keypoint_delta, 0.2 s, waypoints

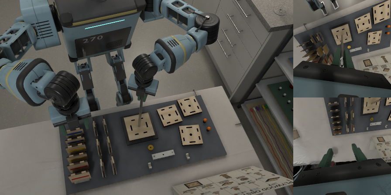R -178 797 376, 2 100 -8, 93 1 37, 60. L 43 942 592, 0 100 0, 96 0 -28, 11. Base. Camera 1250, 6 84 53, 100 -7 0

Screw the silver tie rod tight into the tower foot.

R500500500 L499499497512500516490500488 B500500500
